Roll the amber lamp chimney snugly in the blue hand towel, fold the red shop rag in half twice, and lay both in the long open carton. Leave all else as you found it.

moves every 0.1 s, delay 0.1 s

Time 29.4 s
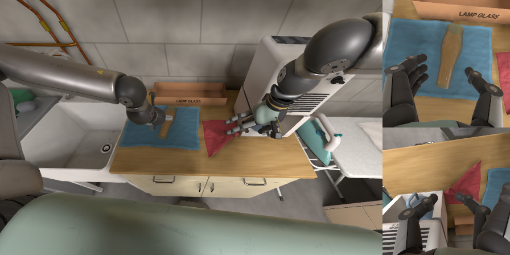C554 R559600320501600508400500506033t500474645i523603629m500525646r477603629e620510277 L464618352503581559600500495077t500548645i523454646m500454647r477454647e396529314 E506554

hold
Lt500501500i500497501m500499500r500497500
Lt500508502i500487500m500492501r500487500
Lt500517502i500463495m500482501r500463495
Lt500524500i500453487m500476500r500456490
Lt500518500i500462486m500480499r500462486
Lt500511499i500478487r500477487
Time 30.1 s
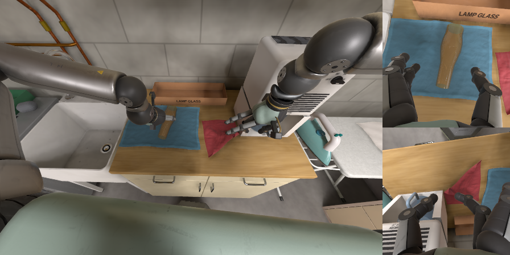C554 R559600320501600508400500506033t500474645i523603629m500525646r477603629e620510277 L464618352503581559600500495114t500566647i523414641m500434648r477416642e396529314 E506554

Lt500508498i500489491r500486490
Lt500505499i500493494
hold
R498500499 L501499502499500500500t500495500m500503500
R495501499501500500500 L503499507498501500500t500490500m500507500
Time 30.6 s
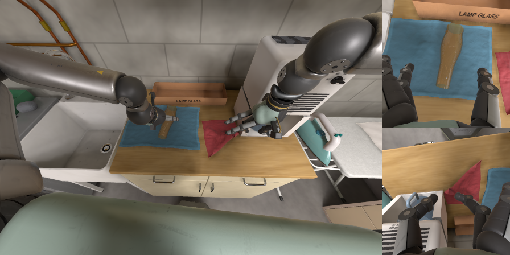C554 R559600320501600508400500506033t500474645i523603629m500525646r477603629e620510278 L464618353503581558600500495126t500575645i523398629m500427647r477398629e396529314 E506554

R490503499 L505498516496500500500t500489500m500510500
R484505499501500500500 L508498526493500500500t500490499m500510499
R478507499501500500500 L512497535491500500500t500492499m500510499
R474508499502500500500 L514497541490500500500t500493499m500510499e520497511
R472509498502500500500 L515497541490500501500t500494500m500511500
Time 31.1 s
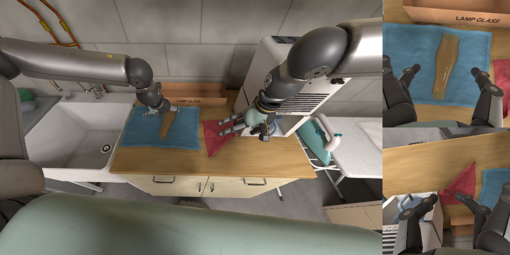C554 R549603320501599511400500506033t500474645i523603629m500525646r477603629e613509285 L470618368503589546600500495100t500560645i523398629m500443646r477397629e401529317 E506554

R473509498502500500500e476497519 L517497539491500501500t500494500m500511500
R472509498502500500500e475498519 L523499533492500500500t500493500m500512501
R472509499502500500500e476499519 L529501526495500500500t500493499m500512500
R472509498502500500500 L535504519498500500500t500492500m500512500
R472509498502500500500 L540507513t500492500m500512500
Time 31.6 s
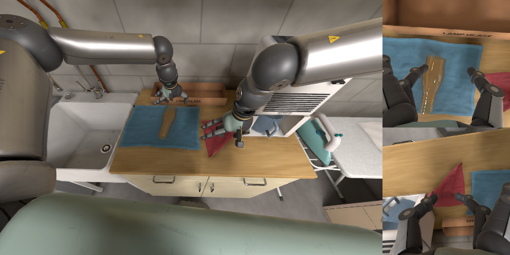C554 R534608320501599514400501506033t500474645i523603629m500525646r477603629e599508295 L484619384502594534600500495074t500551645i523398629m500459647r477397629e421530325 E506554

R473509498502500501500 L542507509500500500500t500491500m500512500
R472509498502500501500 L542508508t500491500m500512500
R472509499502499500500 L537511507t500491500m500505500
R471510499502499500500e468503514 L528515506t500491500m500505500
R473510499502500500500 L517519506t500490500m500503500
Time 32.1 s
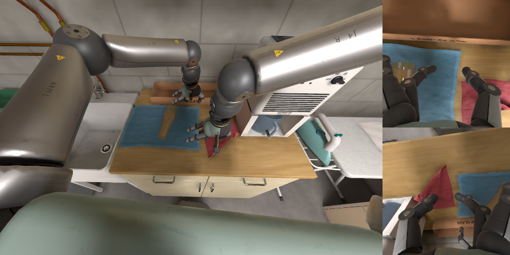C554 R520613320501599517400500505033t500474645i523603629m500525646r477603629e586509302 L503624389502594534600500495052t500541645i523398629m500472647r477397629e439534328 E506554

R475511500502500500500 L508524504t500489500
R479515502 L502525503t500498500
R484519505501500500500 L500524502t500494499i500502502m500512497r500502502
R489522508 L500520502t500498500i500499500m500501500r500500499
R492524510 L500513501t500495500m500498500
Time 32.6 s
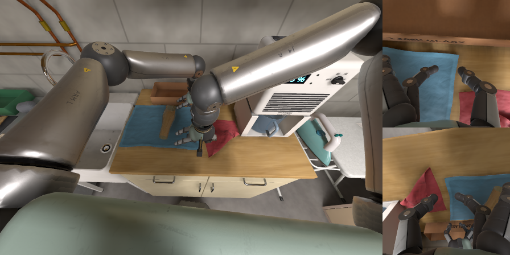C554 R509622322502598519400501506033t500474645i523603629m500525646r477603629e572514308 L507637391502594534600500495035t500532645i523398629m500479646r477398630e447542329 E506554

R494525510 L500506500t500498500m500496501
R494525510e490518508 Lt500492498i500503503m500510497r500500499
R494523510e490516507 Lt500499500i500501500m500499500r500497497
R495521509e492516506 Lt500498500r500498498
R496516506 Lr500495495
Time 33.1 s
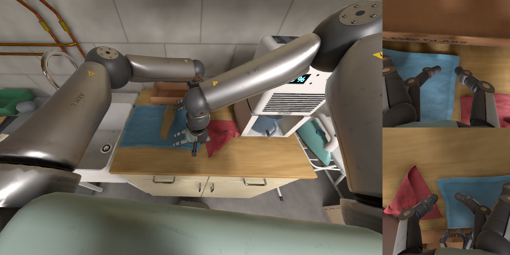C554 R505636328502598519400500506033t500474645i523603629m500525646r477603629e566523313 L507640392502594534600500495029t500527644i523399631m500480645r477402634e447545329 E506554

R498511504 Li500496496m500496501
R499505502 Li500496496
R499501500 Li500496496
Li500496496
Li500496496
Li500496496
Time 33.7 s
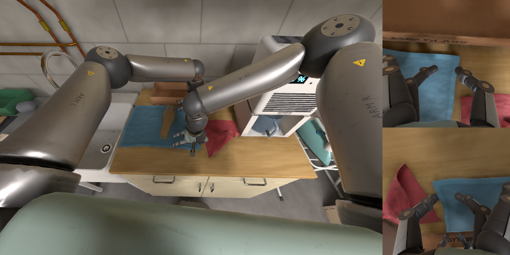C554 R504640330501598519400500506033t500474645i523603629m500525646r477603629e564527315 L507640392502594534600500495034t500527645i523402633m500475647r477402633e447545329 E506554

hold
hold
R501499499
Li500496496
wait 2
R500502498 L501503501
R500506498 L502507502500500501500i500496496
R500511499500500501500 L502511502
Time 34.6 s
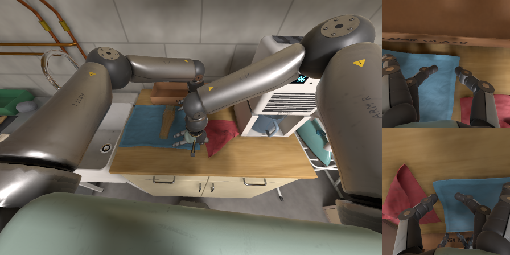C554 R504641330501598519400500506033t500474645i523603629m500525646r477603629e564527315 L507641392502594534600500495034t500527645i523402633m500475647r477402633e448545329 E506554

R500513499 L501513501
R501511499 L501511500
R500508499 L500507499501500500500i500496496
hold
R500503499m500500501 Lt500501501
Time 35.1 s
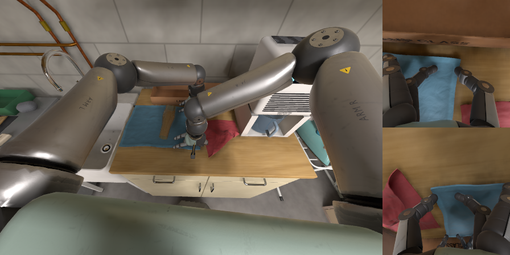C554 R504646330500598519400499506033t500473645i523603629m500525646r477603629e564532316 L508645394501594535600501495034t500526644i523402633m500475646r477402633e450548330 E506554

hold
Rm500501501 Li500496496
Rt500501500m500500501 Lt500500501i500495496m500501501
Rt500504500m500496500 Lt500496500m500504500
hold
Rt500504500 L499506499t500496500m500505500
Rt500504500 Lt500495500
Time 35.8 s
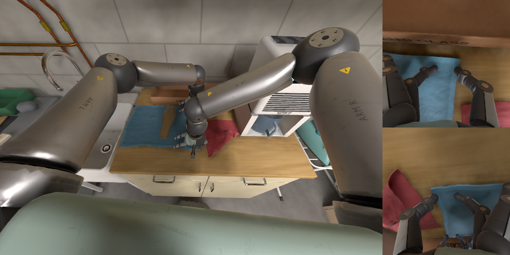C554 R504646330500598519400499506030t500475645i523603629m500523646r477603629e564532317 L508645394502594535600500495031t500525645i523399630m500476646r477402633e450549330 E506554

Rt500504500m500496501 Lm500505500
Rt500505500
Lt500495500m500505500
Rt500505500m500495500
R501503499500500500500t500505500 Lt500495500m500505500
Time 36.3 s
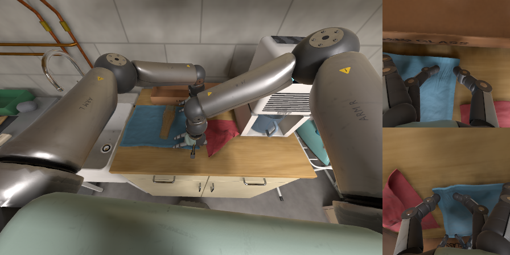C554 R504646330500598519400499506024t500479645i523603629m500521646r477603629e564532317 L508645394502594535600500495026t500523645i523398630m500479646r477402633e450549330 E506554

Rm500500501 Lt500495500m500505500
Rt500505500m500501500 Lt500495500
Lt500494500m500505500
Rt500505500 Lm500505500
Rt500505500 Lt500494499m500505500
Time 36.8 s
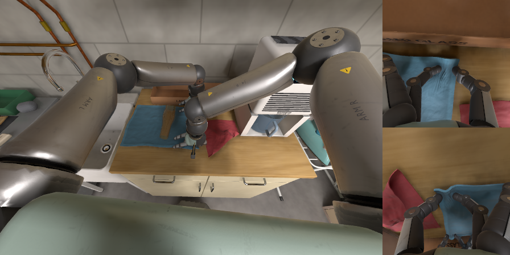C554 R504646330500598520400499506019t500484645i523603629m500521646r477603629e564532317 L508645394502594535600500495020t500521646i523398630m500483647r477402633e450549330 E506554

Rt500505500m500501500 Lt500493499m500505500
Rt500505500 Lm500506500
Rt500505500
Rt500505500 Lt500495500m500506500
Rt500505500m500501501 Lt500495500m500500499
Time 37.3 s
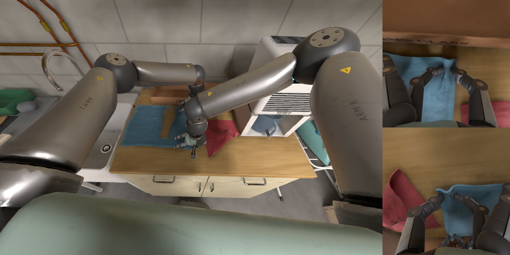C554 R505646330500598520400499506016t500488645i523603629m500521646r477603629e564532317 L508645394502594535600500495010t500516645i523398630m500488647r477402633e450549330 E506554

Rt500505500 Lt500495500m500499500
Rt500506500 Lt500495500
Lt500495500
Rt500506499 Lt500495500
Lt500494500
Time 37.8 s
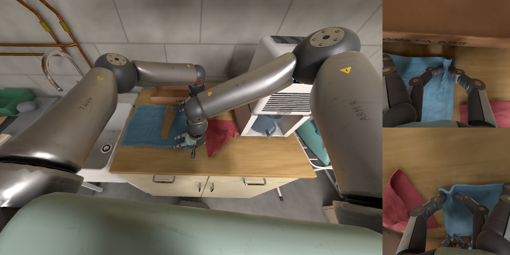C554 R504645330500598520400499506011t500493645i523603629m500522646r477603629e564532317 L508645394502594535600500495008t500512645i523398630m500487647r477402633e450549330 E506554

Rt500508496i500498502m500488496r500497502 Lt500494500
Rt500514492i500494505m500476491r500494505 Lt500494500
Rt500519489m500469486r500494505 Lt500493499
Rt500517490i500494505r500494505 Lt500493499
Ri500494505r500494505 Lt500497499m500503499
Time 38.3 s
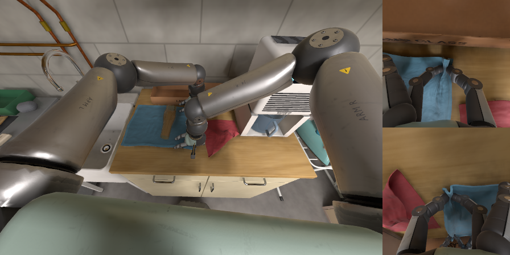C554 R504646330500598520400499506002t500497644i523597634m500517645r477597634e564532317 L508644394502594535600500494004t500508646i523398630m500486647r477402633e450548330 E506554

Ri500494505r500493505 Lt500490495i500501500m500515494r500497497
Ri500493505r500493504 Lt500483490i500504503m500526487r500500499
R500501499i500494504r500493504 L496506499t500478487i500506505m500532482r500503502
R500495499r500493504 L496500499i500506505r500504503
R501489499i500496502r500493504 L498493499i500504503r500504503
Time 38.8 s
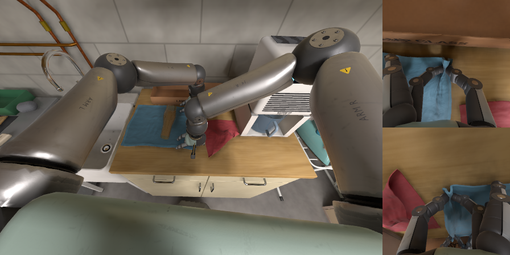C554 R504646330500598519400499506001t500497644i523589640m500517645r477588640e564532316 L508645394502594535600500495001t500507645i523406636m500488646r477407637e450548330 E506554

R506483499t500515492i500496502m500476490r500493504 L506485498i500504502
R514479497t500510495i500495503m500485495r500493504e516483494 L514479497t500484492i500503502m500524489r500501501
R521480496t500507497i500495503m500489497r500494503e521483493 L521479497t500490495i500504502m500515494r500501500
R524483497e525485492 L524482497i500506504
R521487498i500498501 L521486498i500505503
